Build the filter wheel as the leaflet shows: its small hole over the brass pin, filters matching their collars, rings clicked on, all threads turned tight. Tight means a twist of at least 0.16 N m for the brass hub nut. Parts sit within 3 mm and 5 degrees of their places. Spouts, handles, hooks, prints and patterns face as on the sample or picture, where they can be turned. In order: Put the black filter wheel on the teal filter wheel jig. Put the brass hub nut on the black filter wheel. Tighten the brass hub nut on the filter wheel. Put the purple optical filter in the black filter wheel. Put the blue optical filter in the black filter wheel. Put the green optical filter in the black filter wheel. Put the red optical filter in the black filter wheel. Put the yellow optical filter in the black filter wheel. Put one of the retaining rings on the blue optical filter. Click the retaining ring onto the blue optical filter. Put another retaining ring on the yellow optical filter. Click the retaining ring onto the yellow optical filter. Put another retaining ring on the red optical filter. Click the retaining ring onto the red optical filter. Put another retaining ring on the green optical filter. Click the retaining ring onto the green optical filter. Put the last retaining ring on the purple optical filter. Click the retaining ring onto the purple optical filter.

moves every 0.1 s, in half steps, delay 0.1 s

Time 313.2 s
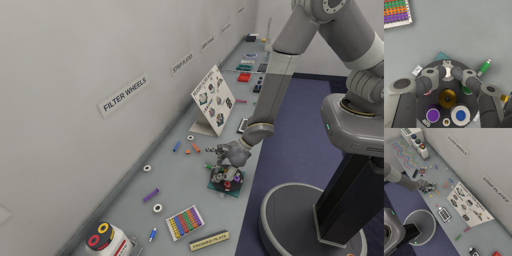C538 R513668380444582492483498599006t500486675i530625657m500515678r470624657e576516390

R502538503
R501544506t500496502m500499500
Rt500499501i500498502m500494498r500499500
Rt500504500i500495505m500487496r500496503
Rt500509497i500493506m500479491r500494505
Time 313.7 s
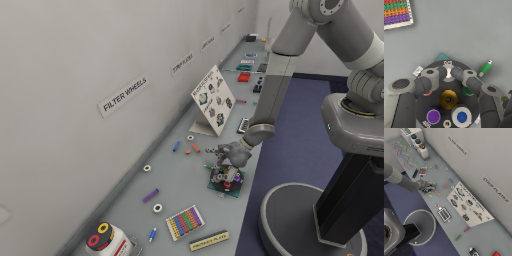C538 R513669379442581491483499598000t500488672i530623659m500511676r470619662e575517391

Rt500513495i500492507m500475487r500494504
R503536512t500508498i500492506m500483491r500495504
R504520514t500506500i500492506m500485493r500496502
R500500512i500492506r500499501e511492479
R485476502505506490500t500506499i500492505m500486494r500499501e526476467
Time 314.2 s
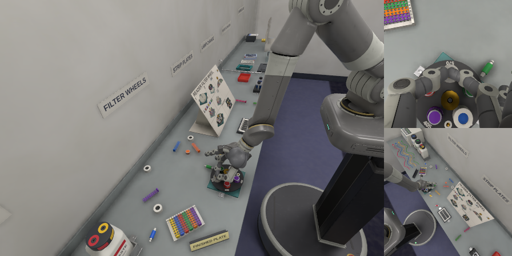C538 R513669379444582491483499599000t500489672i530611668m500507675r470609669e577516390

R462454488506512487500t500506499i500495503m500488494r500496503e536468456
R437456471504518483500t500498500i500502498m500496497r500500499e528484433
R419474461503524479500t500484503i500512491m500513501r500510493
R409488456502526480500t500475503i500518487m500525502
R406492452500524486500t500478503i500514489m500524503r500518485
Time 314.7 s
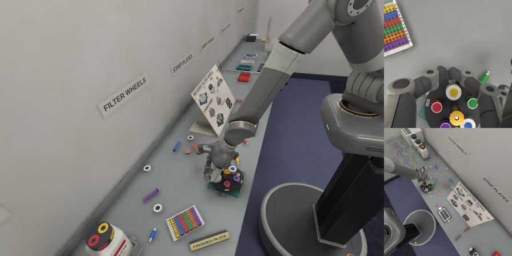C538 R496661372458591502501498600018t500478675i530617664m500519677r470613667e581517372

R409498456502524492500t500486501r500513489
R409502456501526497500
R409508456501524502500t500498500m500501500r500503497
R411514459503524508500r500504496
R412518458504524514500
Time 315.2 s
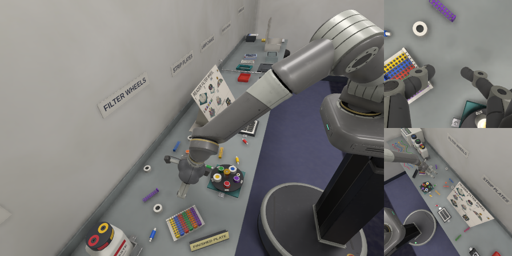C538 R470662360463592512525497597045t500465676i530624657m500533678r470621661e575539351

R414522457504524518500r500505496
R422528462506522520500r500505496
R430532468508520521500r500503497
R453534478506514517500
R474532488503506512500
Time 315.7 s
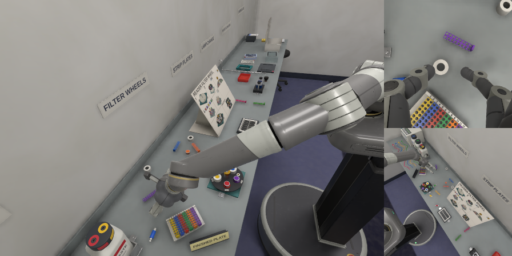C538 R451670350453585526544497590045t500465676i530624657m500533678r470623659e572569340

R487518499r500503497
hold
R499500503501500502500
R501500502
hold
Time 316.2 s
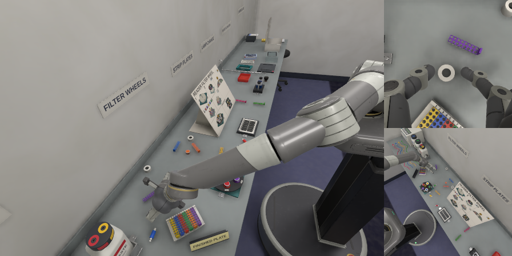C538 R449672350451583527545497589045t500465676i530624657m500533678r470622659e572573339

hold
hold
hold
R499498503
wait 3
R502508499
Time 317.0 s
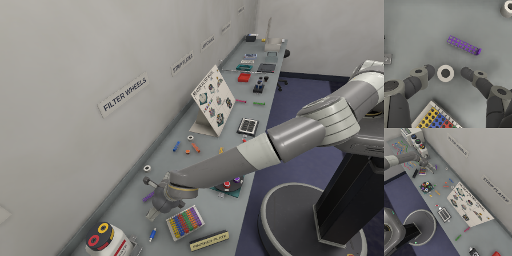C538 R449672350451583527545497589045t500465676i530624657m500533678r470622659e572572339

R501516497
R499520498
R500518500
R501518502
R500516500t500504500m500495500r500502498
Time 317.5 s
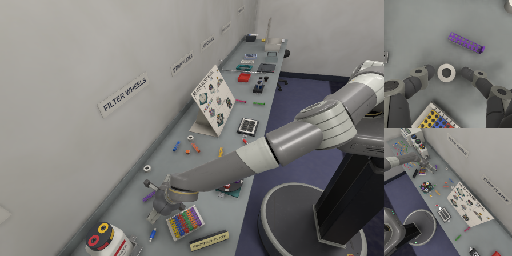C538 R449676350451583527545497589045t500465676i530624657m500533678r470622659e572576339

R500512500t500505500m500494500
R500508500t500505500m500494500
Rt500505500m500494500r500503497
R501506502499500498500t500505500m500494500
Rt500505500m500494500
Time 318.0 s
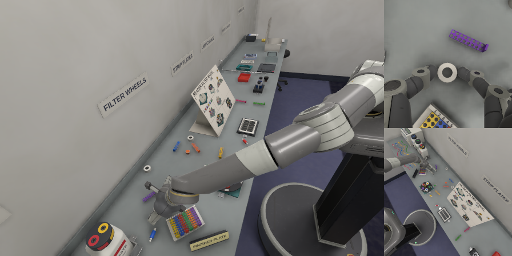C538 R449678350450583527544498590033t500469676i530624657m500526678r470621660e571577340

Rt500503499m500496498
Rt500506498i500495504m500491496r500501499
Rt500510496i500493506m500485494r500496503
R504502502i500492506r500493505
R505484504502502499500t500510497i500492506r500493505
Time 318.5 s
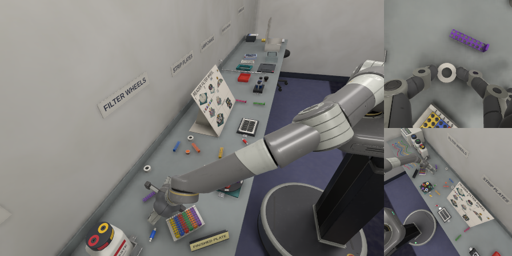C538 R449678350450583526544498590030t500470676i530619662m500524677r470616665e571577340

R509464504502506499500i500492506m500486496r500496503
R529450505500516500500t500508498i500492505m500488497r500499501
R552452512500528500500t500505499i500492505m500493498
R566458515500532500500i500492505m500493498r500502499
R574468520502536499500t500506499i500492505m500492498
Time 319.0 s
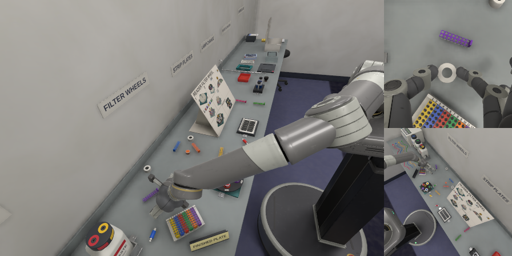C538 R457668352455583533557499582030t500470676i530607670m500524678r470608670e579567332

R578476522502538499500t500507498i500492504m500490497
R579480521502536499500t500508498i500494503m500488496r500500499
R582484522502536499500t500509498i500495502m500487496e540484470
R581486524502538499500t500510497i500496502m500486495r500501499
R581488524501538497500
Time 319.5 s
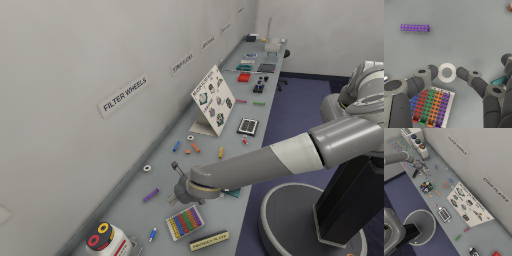C538 R479662358468583546581499558030t500471676i530597675m500524678r470604673e592562323

R580492523501536497500
R580494523502536499500
R581496524502536499500
R583502523501536497500
R581504524501538497500e531520478
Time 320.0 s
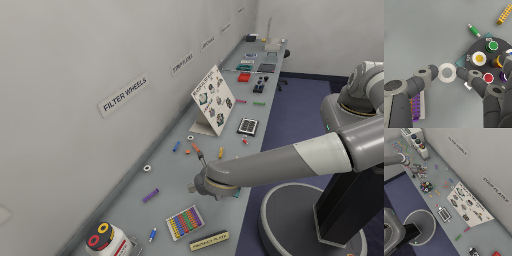C538 R502660364486583554596498528030t500471676i530595676m500524678r470603673e601560317

R576510523502536499500e533526477
R571518519502532499500e528530480
R553522516501522497500e518538484
R531524511501514497500
R513516506t500508498m500488496
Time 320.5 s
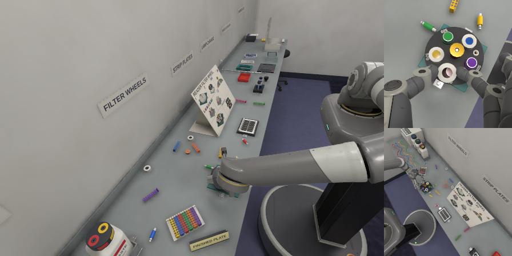C538 R521665369501583555600498501030t500471676i530595676m500524678r470603673e608568312

R504506502t500505499m500492498
Rt500504499i500503499m500494498r500506496
Ri500505498r500507495
R500500500i500505497r500508495
Ri500504498
